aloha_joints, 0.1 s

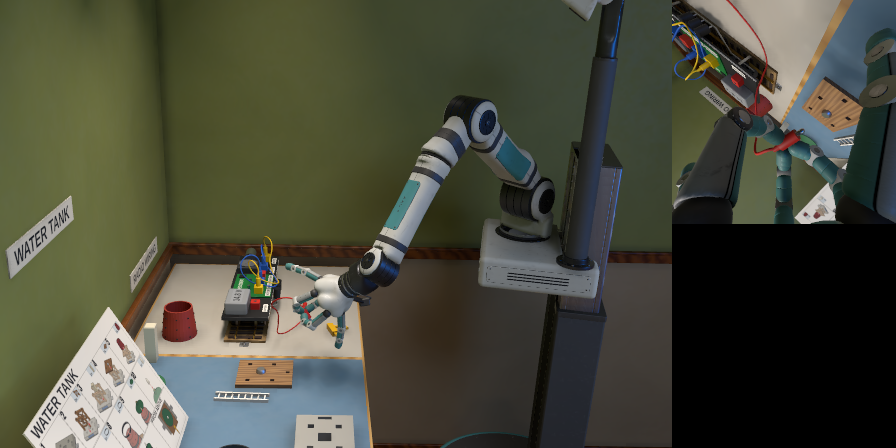R joints -54 43 101 -79 46 43, 569 391 144, 75 -18 -64, 26 97 2, 10, tips 0 -13 132, 112 -36 129, 8 10 132, -7 10 132, -112 -36 130. Torso joints 707. Base. Camera 165 1856 902, 21 -92 -33, -97 -23 3
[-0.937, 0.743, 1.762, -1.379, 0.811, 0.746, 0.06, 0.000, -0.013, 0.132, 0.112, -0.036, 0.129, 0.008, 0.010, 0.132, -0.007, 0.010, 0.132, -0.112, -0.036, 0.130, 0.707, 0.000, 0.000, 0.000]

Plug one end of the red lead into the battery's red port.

[-0.861, 0.691, 1.910, -1.725, 0.778, 0.866, 0.00, 0.000, -0.009, 0.128, 0.112, -0.036, 0.129, 0.005, 0.007, 0.129, -0.006, 0.006, 0.129, -0.112, -0.036, 0.129, 0.707, 0.000, 0.000, 0.000]
